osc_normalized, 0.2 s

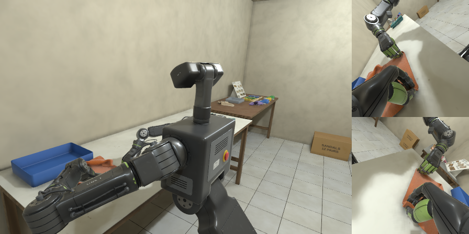R 436 -58 816, 1 4 -100, -12 99 4, 4, tips 16 41 122, 20 59 124, 4 59 124, -13 57 122, -28 59 109. L 404 161 816, 1 -4 -100, -14 99 -4, 1, tips 16 -42 122, 21 -57 124, 4 -59 124, -13 -56 122, -28 -58 109. Base. Camera -318 694 1438, 53 -81 -27, -83 -56 5

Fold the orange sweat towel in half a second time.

[0.001, 0.000, 0.025, 0.000, 0.000, 0.000, 1.00, 0.004, -0.006, 0.007, 0.000, 0.000, 0.000, 0.000, 0.000, 0.000, 0.000, -0.006, 0.000, 0.000, 0.000, 0.000, 0.003, 0.000, 0.022, 0.000, 0.000, 0.000, 0.99, 0.000, 0.000, 0.000, 0.000, 0.000, 0.000, 0.000, 0.000, 0.000, 0.000, 0.013, 0.001, 0.000, 0.000, 0.000, 0.000, 0.000, 0.000]
